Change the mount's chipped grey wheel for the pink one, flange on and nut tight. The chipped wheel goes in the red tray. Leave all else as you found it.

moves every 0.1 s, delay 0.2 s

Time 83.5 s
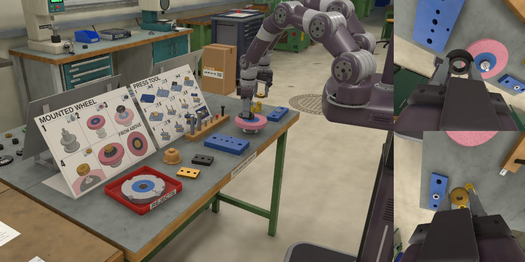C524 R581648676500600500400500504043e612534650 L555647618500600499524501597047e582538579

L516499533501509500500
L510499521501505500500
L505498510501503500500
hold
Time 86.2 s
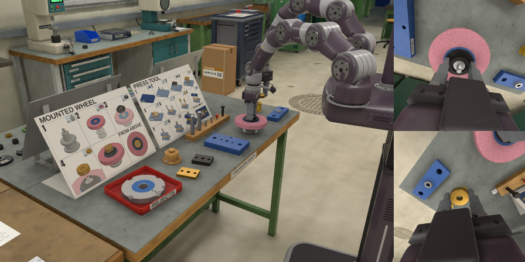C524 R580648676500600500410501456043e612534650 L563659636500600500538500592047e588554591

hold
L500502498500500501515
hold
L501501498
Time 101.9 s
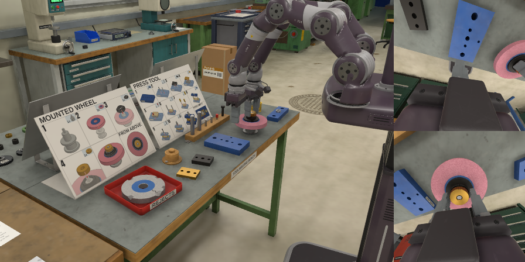C524 R564656636500600500554500584050e599539626 L539645589500600500545500589000e573532563

R501499499500439500500
R501499499500439501500
R501499500500440501500
R501499500501439500500
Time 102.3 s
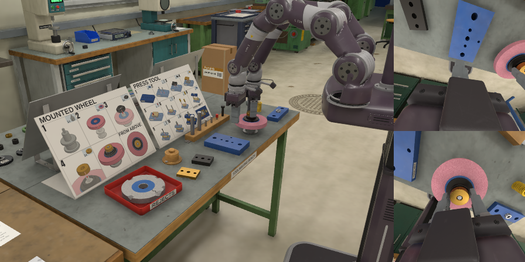C524 R564656636500600499470501595050e599539626 L539645589500600500545500589000e573532563

R501499500501440500500
R501499499500440500500
R501499499500440500500
R501499500500439501500
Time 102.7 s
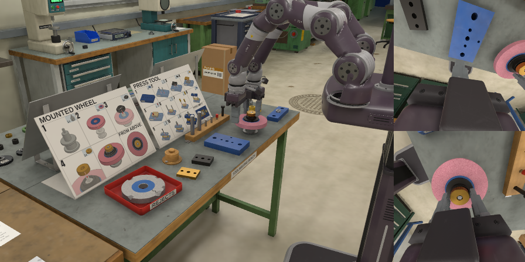C524 R564656636501600500412500547050e599539626 L539645589500600500545500589000e573532563

R501499500500439501500
R501499499500439500500
R500499499500439500500
R500499500500444501460
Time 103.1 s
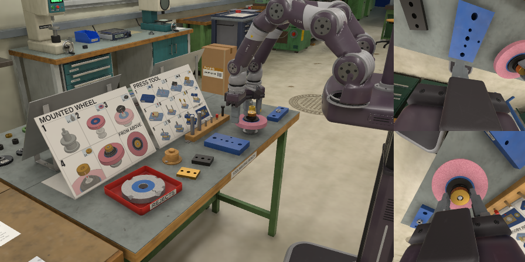C524 R564656636500600500407500462050e599539626 L539645589500600500545500589000e573532563

R501499500500464501460
R501499500500486500460
R501499500500498500490
R501499500500504500490
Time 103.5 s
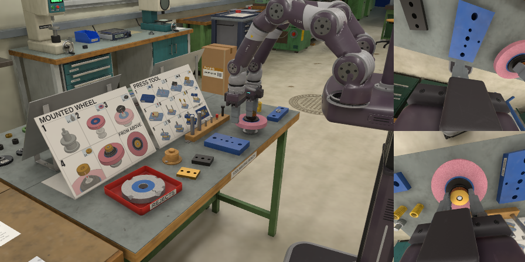C524 R564656636501600500449500414043e599539626 L539645589500600500545500589000e573532563

R501499500500525500490
R501499500500547500500
R501499500500559500500
R501499500500560500500
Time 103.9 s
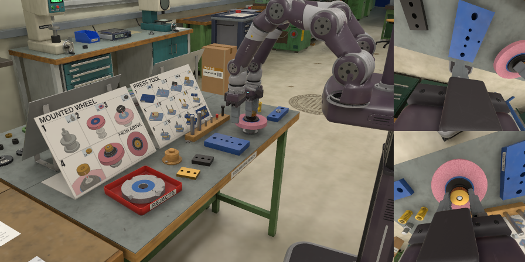C524 R564656636501600500431500428043e599539626 L539645589500600500545500589000e573532563

R501499500500561500500
R502499500500561500500
R502499500500561500500
R502499500500561499500
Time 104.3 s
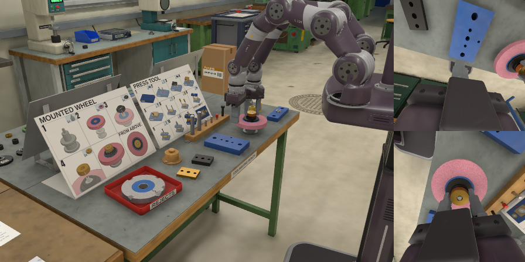C524 R564656636500600500401500517043e599539626 L539645589500600500545500589000e573532563

R502499500500561499500
R502499500500561500500
R502499500500562499500
R502499500499561499500
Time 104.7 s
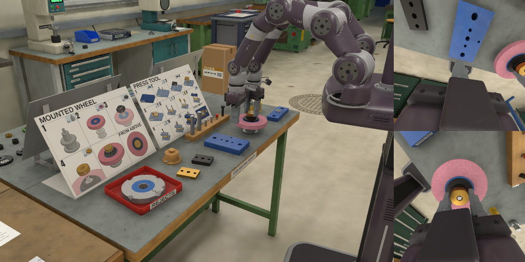C524 R564656636500600500450500587043e599539626 L539645589500600500545500589000e573532563

R502499499499560500500
R502499499499561500500
R502499499499560500500
R502499499499560500500
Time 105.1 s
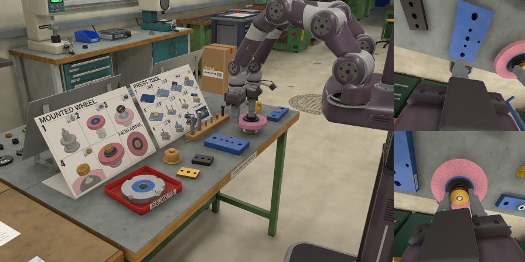C524 R564656636500600500525500597043e599539626 L539645589500600500545500589000e573532563

R502499499499561500500
R502499499499561500500
R502499499499560500500
R502499499499560500500
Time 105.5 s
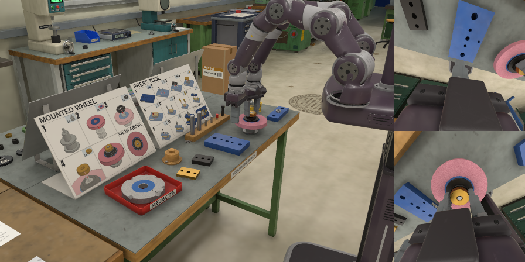C524 R564656636500600501591499542043e599539626 L539645589500600500545500589000e573532563

R502499499500561500500
R502499499500561500500
R501499499500561500500
R501499499500561500500
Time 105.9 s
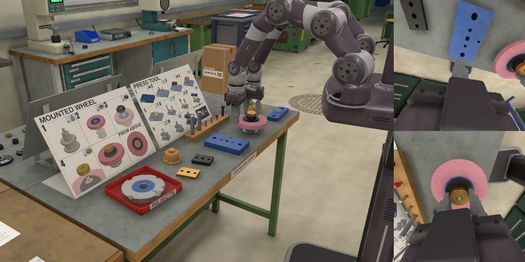C524 R564656636501600500590500457043e599539626 L539645589500600500545500589000e573532563

R501499499500560500500
R501499499500557500500
R501499499500536500500
R501499499500515500500
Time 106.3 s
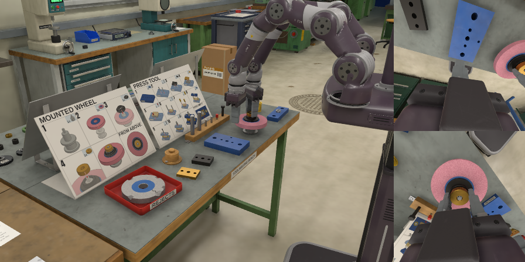C524 R564656636500600500525500403043e599539626 L539645589500600500545500589000e573532563

hold
hold
R501499499500499500510
R501499499500499500507
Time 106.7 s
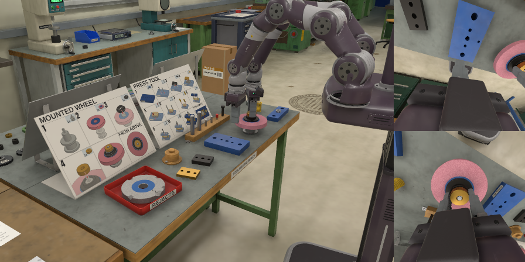C524 R564656636500600500503500400043e599539626 L539645589500600500545500589000e573532563

hold
R501499500
R501499500500496500500
R501499500500476500500
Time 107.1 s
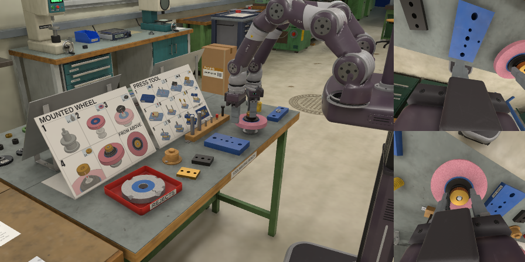C524 R564656636500600500504500400050e599539626 L539645589500600500545500589000e573532563

R501499500500454500500
R501499499500442500500
R501499499500439500500
R501499499500439501500
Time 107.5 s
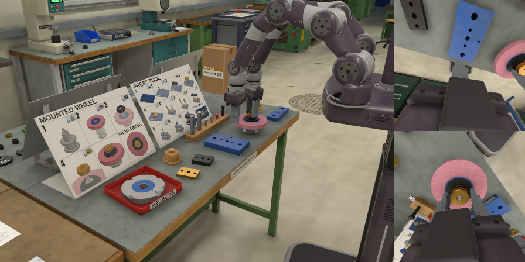C524 R564656636501600500546500411050e599539626 L539645589500600500545500589000e573532563

R501499500500439501500
R501499500500439500500
R501499500500439500500
R501500499500439500500
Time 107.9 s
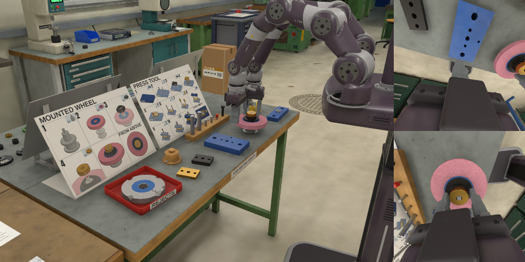C524 R564656636500600500598500479050e599539626 L539645589500600500545500589000e573532563

R501500500500439500500
R500499500500439500500
R501499500500440500500
R501499499500439500500
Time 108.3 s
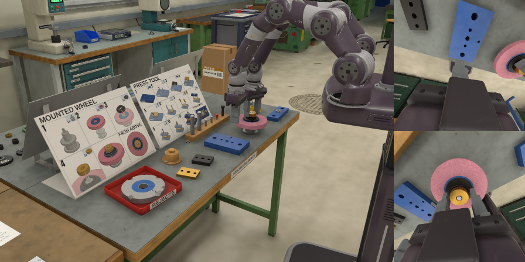C524 R564656636500600500571500570050e599539626 L539645589500600500545500589000e573532563

R501499499500440500500
R501499499500439500500
R501499500500439501500
R501499500500440501500
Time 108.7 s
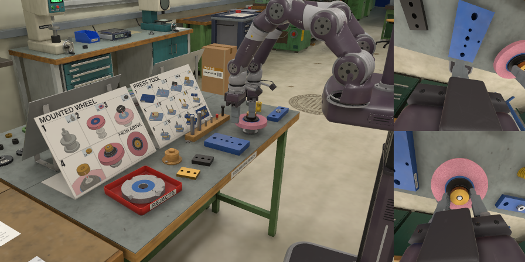C524 R564656636501600500491500600050e599539626 L539645589500600500545500589000e573532563

R501499500501439500500
R501499499501439500500
R501499499500440500500
R501499499500439500500
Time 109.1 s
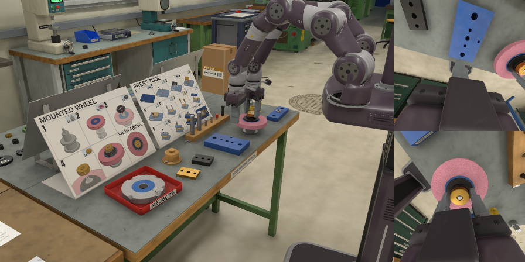C524 R564656636501600500418500557050e599539626 L539645589500600500545500589000e573532563

R501499500500439501500
R501499500500439501500
R501499500500439500500
R500499499500439500500
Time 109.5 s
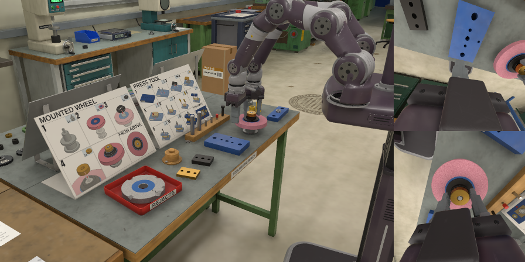C524 R564656636500600500401500483050e599539626 L539645589500600500545500589000e573532563

R500499499500443501460
R501499500500464501460
R501499500500486500460
R501499500500498500500
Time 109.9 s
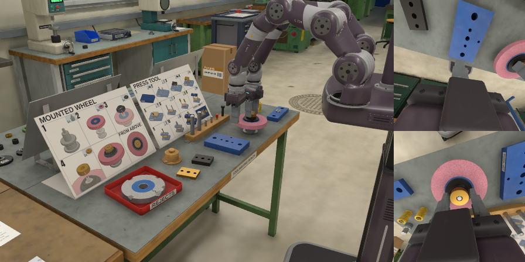C524 R564656636500600500445500416050e599539626 L539645589500600500545500589000e573532563

hold
hold
R501499499500500500490
R501499499500500500490
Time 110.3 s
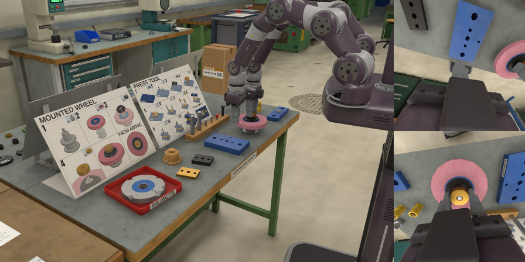C524 R564656636500600500450500414043e599539626 L539645589500600500545500589000e573532563

R501499499500504500490
R501499499500524500500
R501499499500547500500
R501499499500558500500
R501499499500560500500
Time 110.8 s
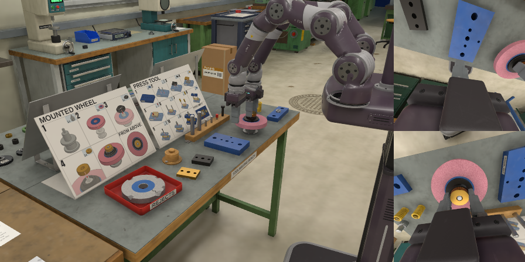C524 R564656636500600500438500421043e599539626 L539645589500600500545500589000e573532563

R501499499500560500500
R501499499500561500500
R501499499500561500500
R502499499499561500500
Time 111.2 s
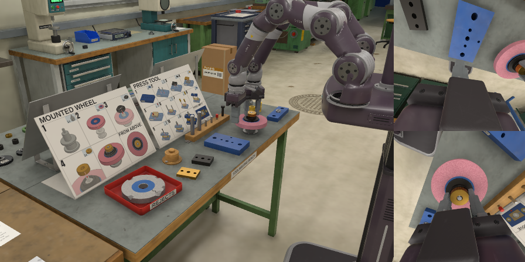C524 R564656636500600500400500506043e599539626 L539645589500600500545500589000e573532563

R502499499499561500500
R502499499500560500500
R502499499500561499500
R502499499499562499500
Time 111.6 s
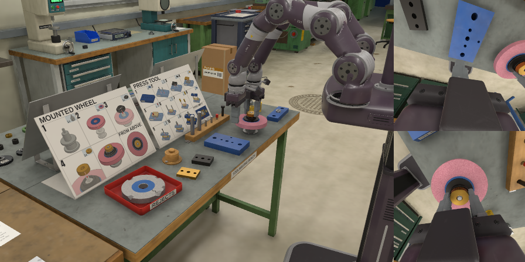C524 R564656636500600500441500581043e599539626 L539645589500600500545500589000e573532563

R502499499499561500500
R502499499499560500500
R502499499499561500500
R502499499499561500500
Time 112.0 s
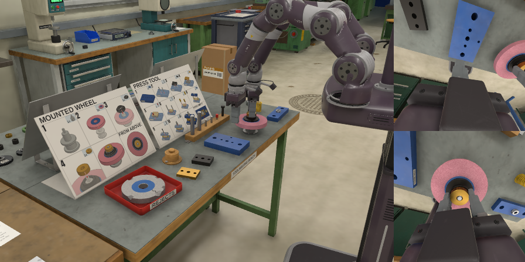C524 R564656636500600501514499599043e599539626 L539645589500600500545500589000e573532563

R502499499499561500500
R502499499499561500500
R501499499499560500500
R501499499499561500500
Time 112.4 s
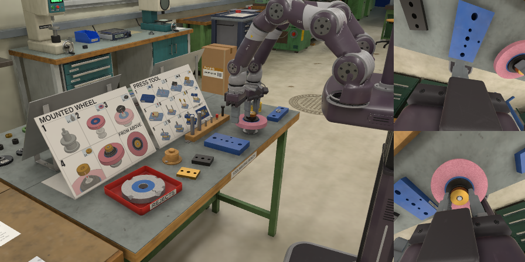C524 R564656636500600501590499543043e599539626 L539645589500600500545500589000e573532563

R501499499499561500500
R501499499500562500500
R501499499500561500500
R501499499500560500500
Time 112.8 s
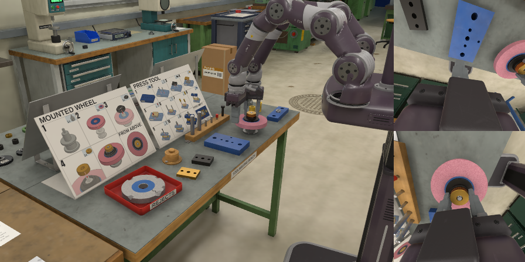C524 R564656636501600500590499457043e598539626 L539645589500600500545500589000e573532563

R501499499500561500500
R501499499500557500500
R501499499500537500500
R501499499500514500500
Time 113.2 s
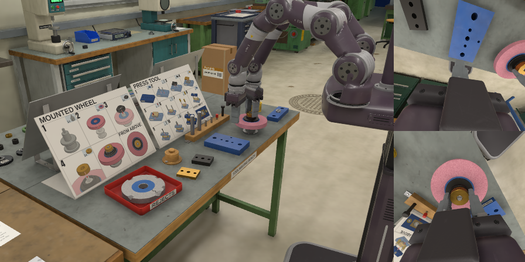C524 R564657636500600500536500407043e599539626 L539645589500600500545500589000e573532563

hold
hold
R501499499500500500510
R501499499500500500507
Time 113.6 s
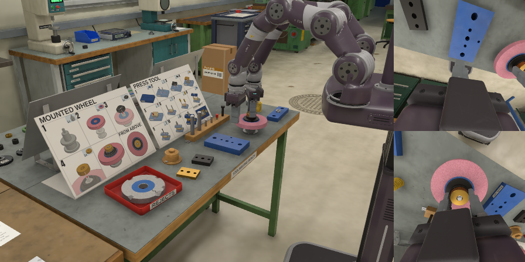C524 R564657636500600500504500400043e599539626 L539645589500600500545500589000e573532563

hold
hold
R501499500500496500500
R501499500500476500500
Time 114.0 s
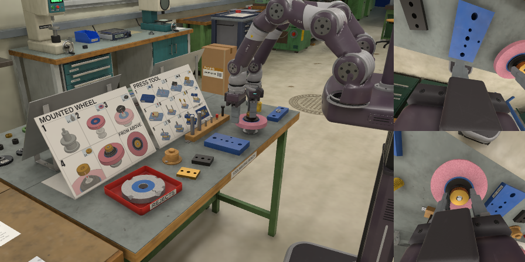C524 R564657636500600500503500400050e598539626 L539645589500600500545500589000e573532563

R501499500500453500500
R501499499500442500500
R501499499500439500500
R501499499500439501500
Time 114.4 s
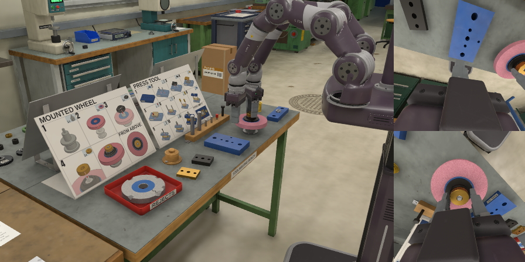C524 R564657636501600500546500411050e598539626 L539645589500600500545500589000e573532563

R501499500500439501500
R501499500500440500500
R501499500500439500500
R501499499500439500500 L501499500
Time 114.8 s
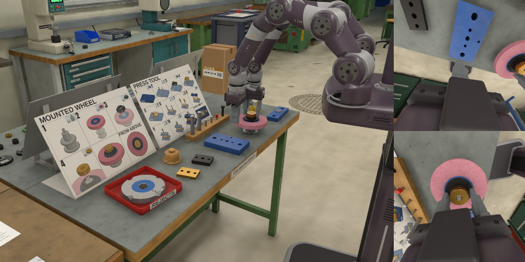C524 R564656636500600500595500468050e599539626 L539645589500600500545500589000e573532563

R501499499500440500500 L502499502502500499500
R501499500500439500500 L506499508506500497500
R501500500500439500500 L510499515510500495500
R501500500500438500500 L514498524515500492500
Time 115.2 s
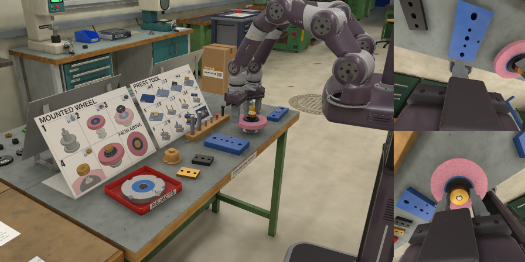C524 R564656636500600500579500562050e599539626 L540645590501600502545498589000e573532563

R501499499500438500500 L517497531519500490500
R501499499500439500500 L519496534521500489500
R501499499500440501500 L519497533522500488500
R501499500500440501500 L518501532523500488500
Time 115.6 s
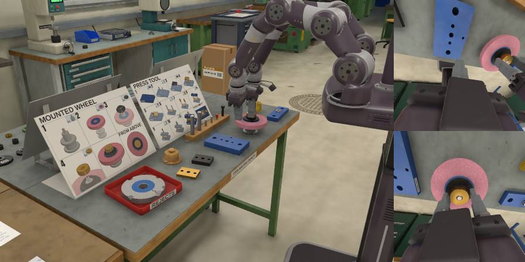C524 R564657636501600500512500599050e599539626 L544645599510597520544477587000e572533562

R501499500501440500500 L516507530523500489500
R500499500501440500500 L514513527522500489500
R500499499500439500500 L513517523520500490500
R501499499500439500500 L510515516516500492500
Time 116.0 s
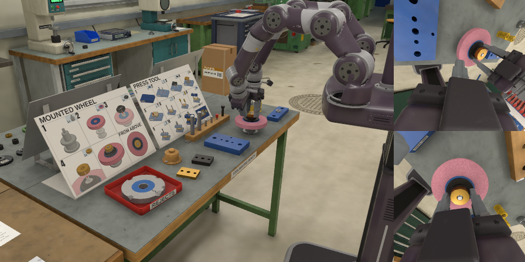C524 R564657636501600500425500566050e599539626 L552647614526582551537443573000e568544562

R501499500500439501500 L507510510511500495500
R501499500500438501500 L504504505506499498500
R501499500500439500500 L503501501503499499500
R501499499500440500500
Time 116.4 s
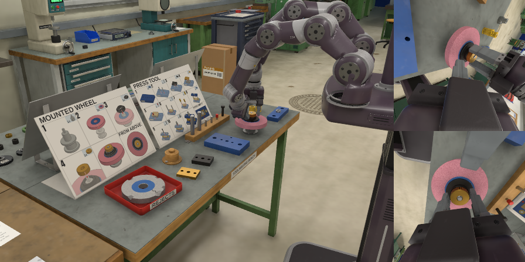C524 R564656636500600500401500483050e599539626 L555652620533568566531426560000e566554562

R501499499500443501500
R501500499500464501500
R501499500500486500500 L501499500
R501499500
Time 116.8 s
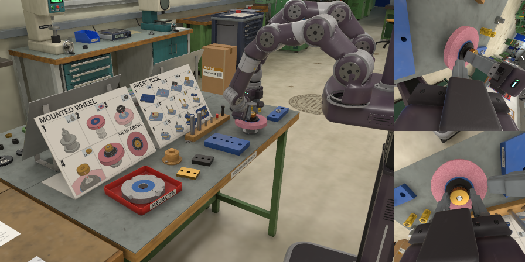C524 R564656636500600500439500421050e599539626 L555653620533567567530425559000e566555562

hold
hold
hold
L501499500
hold
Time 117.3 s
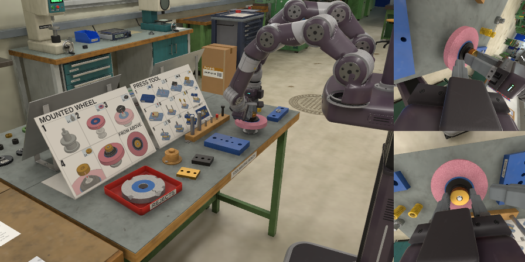C524 R564657636501600500450500414050e599539626 L555652620533567567530425559000e566555562

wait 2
L502502501500501500500
L502506503
L502510504
L501512504
L501512503
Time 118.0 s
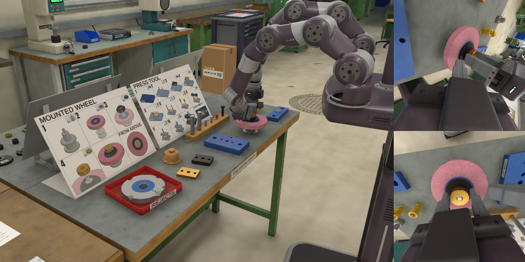C524 R564657636500600500449500414050e599539626 L555654621534567566531425559000e566556562

L501510501
L501507500
R501499499500500500460 L500504500
R501499500500500500460 L500503500499500501500
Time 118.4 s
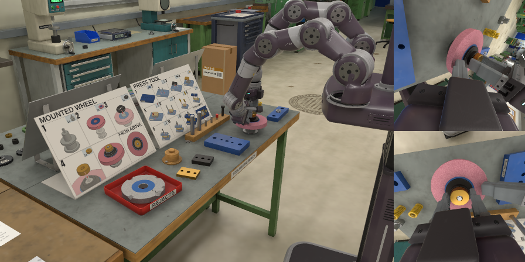C524 R564657636500600500449500414050e599539626 L556659623534567566530425559000e565561564

R500500500500500500490
R500500500500500500490
R500500500500503500490
R500500500500521500500
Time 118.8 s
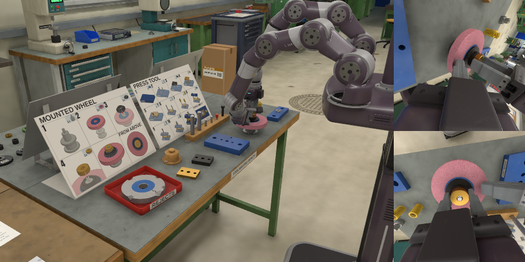C524 R564656636500600500449500414043e599539626 L556659623534567566531426559000e565562564

R500500500500540500500
R500500500500551500500
R501500500500552500500
R501500500500553500500
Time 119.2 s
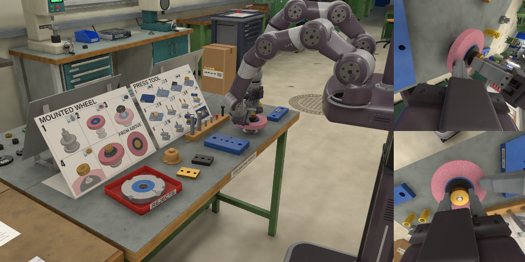C524 R564656636500600500421500439043e599539626 L556659623534567566531425559000e565562564

R501500500500552499500
R501500500500552499500
R501500500500553500500
R502500500500553499500
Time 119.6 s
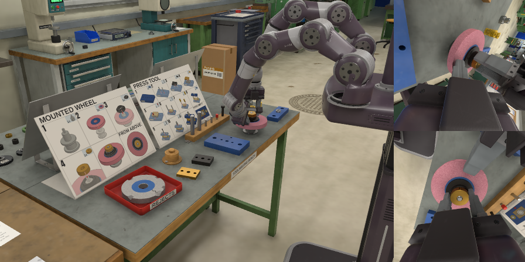C524 R564656636500600500401500510043e599539626 L555659623534567566531425559000e565562564

R502500500499552499500
R502500500499553500500
R502500500499552499500
R503500500499543499500
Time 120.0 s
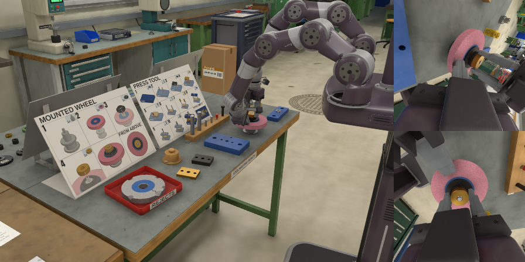C524 R564657636500600500435500576043e599539626 L555659623535567566531425559000e565562564

R503500500499534499500
R503500499499529499500
R503500499499528499500
R502500499499528500500
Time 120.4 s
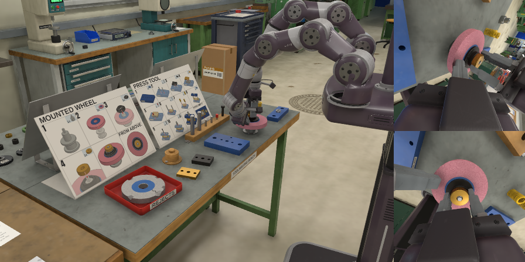C524 R564657636500600500487500599043e599539626 L555659623534567566531425559000e565562564

R502500499499529500500
R501500500500529500500
R501500500500527500500
R500500499499518500500
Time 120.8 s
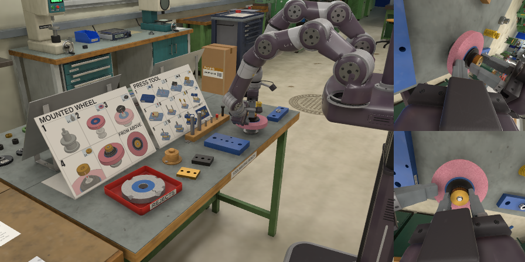C524 R564657636500600500526500596044e599539626 L555659623534567566531426559000e565562564

hold
R500499500500502500500
hold
hold
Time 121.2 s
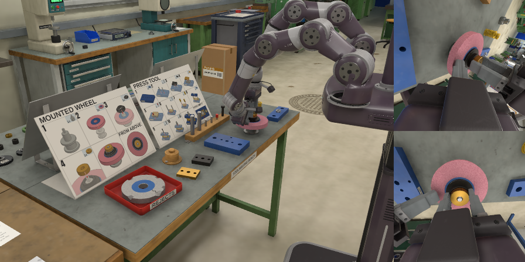C524 R564657636500600500545500589044e599539626 L555659623534567566531426559000e565562564

R500499500500508500500
R500499500500515500500
R500499499500518500500
R501499499500517500500
R500499499500512500500
